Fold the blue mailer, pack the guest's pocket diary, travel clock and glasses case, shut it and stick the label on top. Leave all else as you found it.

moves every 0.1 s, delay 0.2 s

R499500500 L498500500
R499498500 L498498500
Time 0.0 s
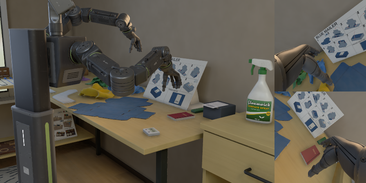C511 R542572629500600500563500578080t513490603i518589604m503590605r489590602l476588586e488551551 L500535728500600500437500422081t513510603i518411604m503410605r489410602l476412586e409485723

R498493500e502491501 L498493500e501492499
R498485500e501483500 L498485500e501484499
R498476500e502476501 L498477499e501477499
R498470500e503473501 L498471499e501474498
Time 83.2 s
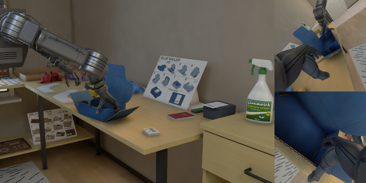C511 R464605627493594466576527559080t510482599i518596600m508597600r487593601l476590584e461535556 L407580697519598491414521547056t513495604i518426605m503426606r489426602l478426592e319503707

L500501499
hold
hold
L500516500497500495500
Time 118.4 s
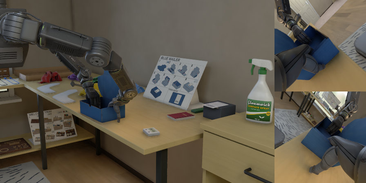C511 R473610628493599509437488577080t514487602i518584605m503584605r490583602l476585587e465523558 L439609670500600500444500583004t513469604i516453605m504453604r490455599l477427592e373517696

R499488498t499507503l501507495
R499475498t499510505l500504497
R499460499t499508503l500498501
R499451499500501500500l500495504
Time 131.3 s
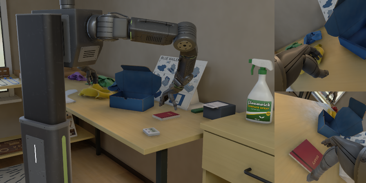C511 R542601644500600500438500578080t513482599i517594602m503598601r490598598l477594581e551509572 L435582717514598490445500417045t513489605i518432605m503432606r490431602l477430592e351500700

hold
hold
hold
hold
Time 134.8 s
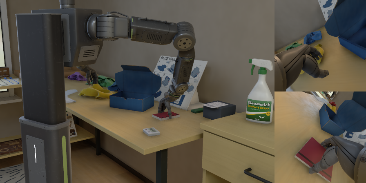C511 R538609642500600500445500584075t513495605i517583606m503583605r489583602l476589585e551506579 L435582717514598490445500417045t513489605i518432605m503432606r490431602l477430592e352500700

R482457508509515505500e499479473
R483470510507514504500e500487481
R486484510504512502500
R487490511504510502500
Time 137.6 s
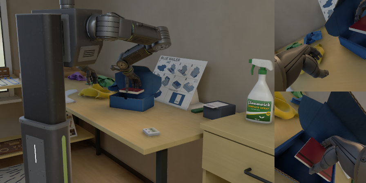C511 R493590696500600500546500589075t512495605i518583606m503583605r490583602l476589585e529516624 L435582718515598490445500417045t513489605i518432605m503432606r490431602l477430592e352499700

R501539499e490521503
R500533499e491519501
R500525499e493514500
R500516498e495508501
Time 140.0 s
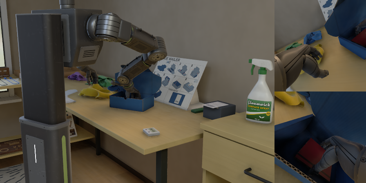C511 R493606695500600500545500589080t512492604i518586605m503586606r490586602l476591584e526524625 L435582717515598490445500417045t513489605i518432605m503432606r490431602l477430592e352500700

R502451487500498500500m500504499l500503498e520463490
R505457472500495500500i500502499l500499500e525465480
R509473454499491500500l500498501
R512489440499489500500l500497502
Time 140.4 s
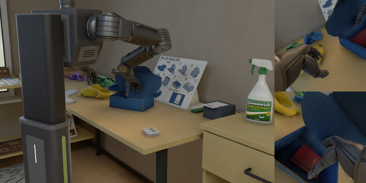C511 R494589691500600501543499590080t512487602i518590603m503592605r489592601l476594582e533513621 L435582717515598490445500417045t513489605i518432605m503432606r490431602l477430592e352500700

R513499433499487500500l500497502
R514503430499487500500e529491441
R513503430499487501500e525491436
R513504430499487501500e520495429
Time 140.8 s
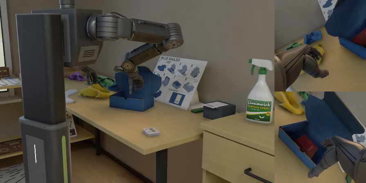C511 R499586670501600501529499596080t512487602i518591603m503592604r490592601l476590584e544509603 L435582717515598490445500417045t513489605i518432605m503432606r490431602l477430592e352500700

R512503430499486501500e514503416
R512504430499486500500e507505407
R513504429499486500500e496503402
R513504430500487500500e485497402
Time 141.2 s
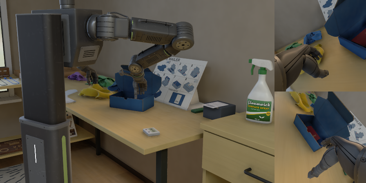C511 R504586645500600500513500599080t512487602i518591603m503592604r490592601l476590584e551510575 L435582717515598490445500417045t513489605i518432605m503432606r490431602l477430592e352500700

R512505432500487500500e476491407
R511507434500487500500
R510511438499487500500
R510514442499488501500
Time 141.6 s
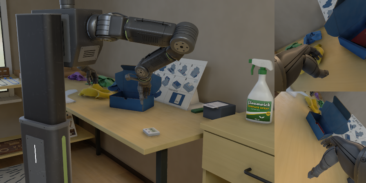C511 R509588621501600501496499600080t512487602i518591603m503592604r490592601l476590584e544508542 L435582717515598490445500417045t513489605i518432605m503432606r490431602l477430592e352500700

R509517445499488501500
R509519448500488500500
R508520450500488500500
R508521451500488500500
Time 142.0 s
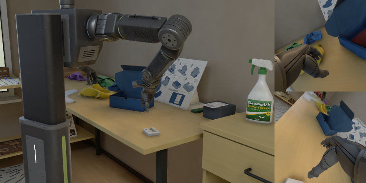C511 R513592601500600500481500598080t512487602i518591603m503592604r490592601l476590584e534502524 L435582717514598490445500417045t513489605i518432605m503432606r490431602l477430592e352500700

R507520455499489499500
R506518460499490499500
R503513473
R500507485
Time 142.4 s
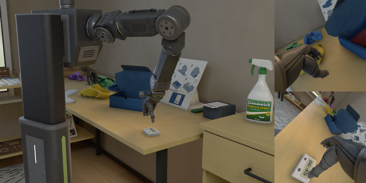C511 R517599585500600501467500595080t512487602i518591603m503592604r490592601l476590584e535494526 L435582717514598490445500417045t513489605i518432605m503432606r490431602l477430592e352500700

R498503495500499500500
R498501498
R498501499
hold
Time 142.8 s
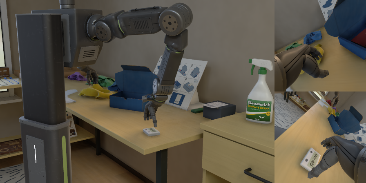C511 R517600581500600501465500594080t512487602i518591603m503592604r490592601l476590584e536492527 L435582717514598490445500417045t513489605i518432605m503432606r490431602l477430592e352500700

hold
hold
R498501499
R497501499 L498501500
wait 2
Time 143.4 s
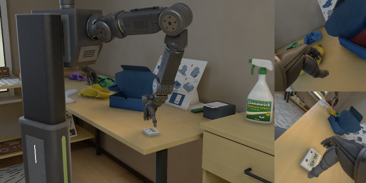C511 R517600581500600500465500594080t512487602i518591603m503592604r490592601l476590584e536492527 L435582717514598490445500417045t513489605i518432605m503432606r490431602l477430592e352500700

hold
R498512498t500502501i500499501m500497501r500498501l500499501
R498523497t500505502i500496502m500494501r500495501l500497502
R498529497r500495501
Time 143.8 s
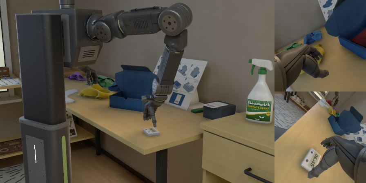C511 R517601581500600500465500594080t512487602i518591603m503592604r490592601l476590584e536492527 L435582717514598490445500417045t513489605i518432605m503432606r490431602l477430592e352500700

R499526498500499500500i500495501m500495500r500495500
R499517499t500502501i500495501m500495500r500495500
Ri500495500m500495500r500495500
Rt500503500i500495500m500495500r500495500l500504498
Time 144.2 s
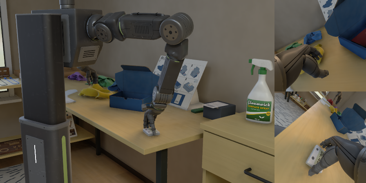C511 R516610581500600500464499593080t512492604i518585605m503584605r490585602l476587586e537501529 L435582717514598490445500417045t513489605i518432605m503432606r490431602l477430592e352500700

Rt500505500i500495500m500495500r500495500
Rt500505500i500495500m500495500r500495500
Rt500505500i500495500m500495500r500495500
Ri500495500m500495500r500495500
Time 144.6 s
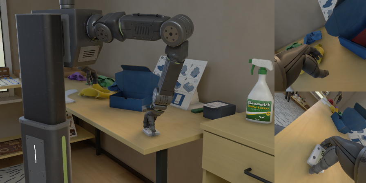C511 R516610580500600500464500593069t513497604i517579605m503578605r490579602l476591584e537502529 L435582717514598490445500417045t513489605i518432605m503432606r490431602l477430592e352500700

Rt500509501i500497500m500499500r500495500l500498502
Rt500523501i500491501m500496500r500498500l500497502
Rt501537497i500485500m500493499r500496500
Rt501539496i500482500m500491499r500495500
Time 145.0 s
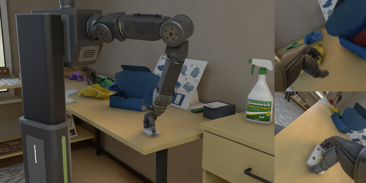C511 R517610580500600500464500593066t513498604i517577605m503577605r490576602l476589585e537502529 L435582717514598490445500417045t513489605i518432605m503432606r490431602l477430592e352500700

Ri500480499m500489499l500499501
Ri500479499
Rl500498501
hold
Rt500536495l500498501
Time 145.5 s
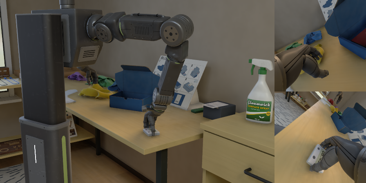C511 R517610580500600500464500593064t513500605i518577605m503577605r489577602l476586587e537502529 L435582717514598490445500417045t513489605i518432605m503432606r490431602l477430592e352500700

Rl500497501
hold
Rl500497501
R499499500m501488499l500497501
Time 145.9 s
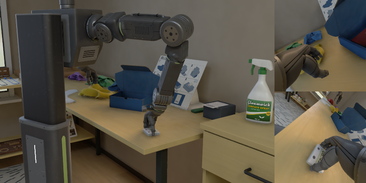C511 R517610580500600500464500593064t513501605i518577605m503577605r489577602l477580590e537502529 L435582717514598490445500417045t513489605i518432605m503432606r490431602l477430592e352500700

R499488500l500497501
R498475501500501500500
R496465512500503500500t499536495r501494500l499499500
R493462524500506500500
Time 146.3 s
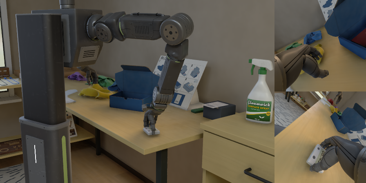C511 R517606581500600500464500593064t513500605i518577605m503577605r489577602l478574592e537498528 L435582717514598490445500417045t513489605i518432605m503432606r490431602l477430592e352500700

R491469536500509500500e485498482
R490478541500510500500
R490485545501511500500
R490486552501513500500
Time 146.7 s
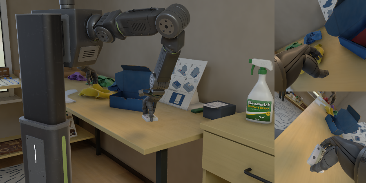C511 R514595591500600499473501596064t512500605i518577605m504577605r490577602l477571593e532496523 L435582717514598490445500417045t513489605i518432605m503432606r490431602l477430592e352500700

R490485558501515500500
R489486562501515500500
R488488563501515500500
R487493563501514500500
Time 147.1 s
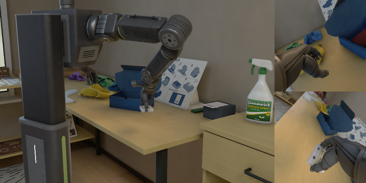C511 R511589611500600499489501599064t512500605i518577605m504577605r490577602l477571593e539505531 L435582717514598490445500417045t513489605i518432605m503432606r490431602l477430592e352500700

R487496563501513499500
R487499562501513500500
R487499561501512500500
R487500561501512500500t501536496
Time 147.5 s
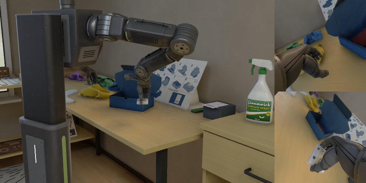C511 R506587634500600499506500600064t512500605i518577605m504577605r490577602l477572593e549513557 L435582717514598490445500417045t513489605i518432605m503432606r490431602l477430592e352500700

R486500561501512500500
R486500561500512500500
R486500561500512500500
R487500561500512500500e483506565
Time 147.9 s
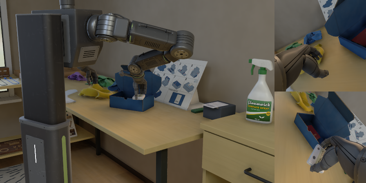C511 R502587656500600500521500598064t512500605i518577605m504577605r490577602l477572593e548519583 L435582717514598490445500417045t513489605i518432605m503432606r490431602l477430592e351500700

R487501561501512500500e479503563
R487500561501512500500e475503559
R487500559501512500500t502536496i499480499m500489499e472504554
R488500554501511501500
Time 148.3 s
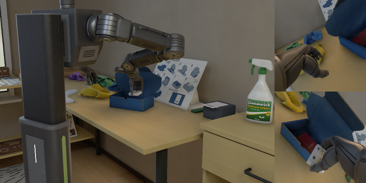C511 R497587678501600500535500594064t512500605i518577605m504577605r490577602l477572593e541521605 L435582717514598490445500417045t513489605i518432605m503432606r490431602l477430592e352500700

R490501545500510501500
R493501527
hold
R499501501
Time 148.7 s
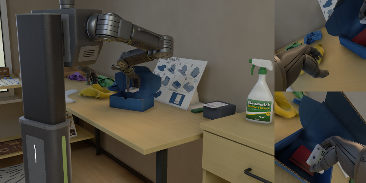C511 R493586695500600499546500589064t513500605i518577605m503577605r490577602l477573592e531523619 L435582718514598490445500417045t513489605i518432605m503432606r490431602l477430592e351499700

hold
R500501499501500500500
hold
hold
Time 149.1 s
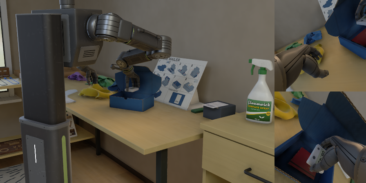C511 R493586695500600500547500588064t513500605i517577605m503577605r490577602l477573592e531523619 L435582717515598490445500417045t513489605i518432605m503432606r490431602l477430592e351499700

R500513498
R500524498500499500500
R500533498
R500534499e492514502
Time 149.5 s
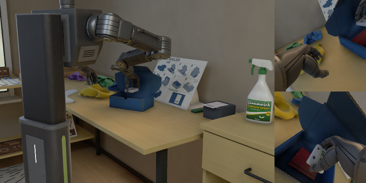C511 R493590695500600500547500589064t513500605i517577605m503577605r490577602l477573592e530525619 L435582717515598490445500417045t513489605i518432605m503432606r490431602l477430592e351499700

R499533499e492513502
R499530498e492511502
R500524498
R500518498
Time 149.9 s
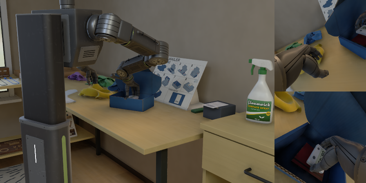C511 R493602696500600500546500589064t513500605i517577605m503577605r490577602l477573592e527531620 L435582718515598490445500417045t513489605i518432605m503432606r490431602l477430592e351500700

R500510499
R500504499
hold
hold
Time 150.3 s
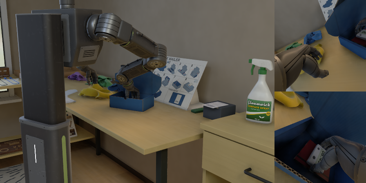C511 R493606695500600500546500589064t513500605i517577605m503577605r490577602l477573592e526533620 L435582718515598490445500417045t513489605i518432605m503432606r490431602l477430592e352499700

hold
hold
R502500499 L501500498
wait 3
Rt500528498i500485499m500492499r500495500l500501500
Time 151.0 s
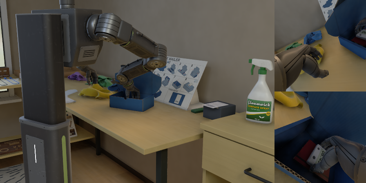C511 R493606696500600500546500589064t513500605i517577605m503577605r490577602l477573592e526533619 L435582717515598490445500417045t513489605i518432605m503432606r490431602l477430592e352499700

R500500498t500509501i500495501m500497500r500498500
Rt500499500i500501500m500501500r500501500
R500498499t500499500i500501500r500502500l500501500
R500487499t500499500i500502500m500502500r500503500l500502499 L501501498
R500474499t500499500i500502500m500503500r500503500l500503499
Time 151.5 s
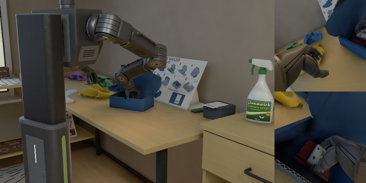C511 R493606695500600500546500589067t513498604i518578606m503578605r490577602l477574592e526533619 L435582717515598490445500417045t513489605i518432605m503432606r490431602l477430592e352499700

R501458498t500496500i500506500m500507500r500507500l500507497e514475500
R505450496500499500500l500509496e518469497
R521457486500494498500i500504500l499509496e526468484
R539472476499489496500l499507497e533471467
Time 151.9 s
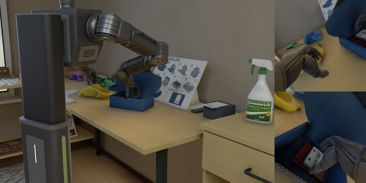C511 R493596695500600500546499589076t513495604i518583605m503583605r490583602l477577591e530526619 L435582717515598490445500417045t513489605i518432605m503432606r490431602l477430592e352500700

R553487467499484494500e536474453
R559496463500482494500e533478446
R561500461500482494500l500502499e528479444
R561502461500482494500e522480446
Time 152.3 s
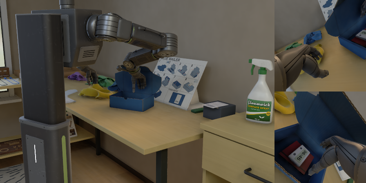C511 R507586688506600501533497594080t513493604i518585605m503585605r490585602l476584588e542518605 L435582717515598490445500417045t513489605i518432605m503432606r490431602l477430592e352500700

R561502462499482493500
R561502462500482493500
R561502462500482493500
R560502462500482494500e506473462
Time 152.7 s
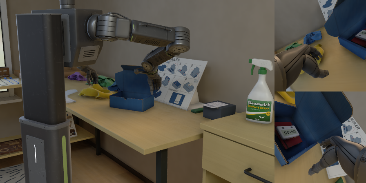C511 R530586675513599503510496599079t513493604i518585605m503585605r490585602l477585587e549511585 L435582717515598490445500417045t513489605i518432605m503432606r490431602l477430592e352500700

R559504465499482494500e503473476
R555507469499481494500
R543510479500483494500
R535510491501487493500e500497503
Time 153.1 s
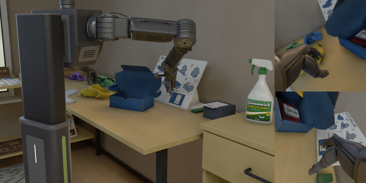C511 R552587662519598506487496599079t513493604i518585605m503585605r490585602l477585587e551502575 L435582717514598490445500417045t513489605i518432605m503432606r490431602l477430592e352499700

R528509497501490493500e500524489 L499501500
R522511495500490496500e499538477
R521511495500488496500e497533486
R524517499500485495500e495536497
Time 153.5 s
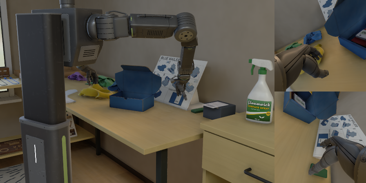C511 R564591659525596511470497595079t513493604i518585605m503585605r490585602l477585587e551505574 L435582717514598490445500417045t513489605i518432605m503432606r490431602l477430592e352500700

R527523503500483493500e494538509
R520520504501486495500
R510511502
hold
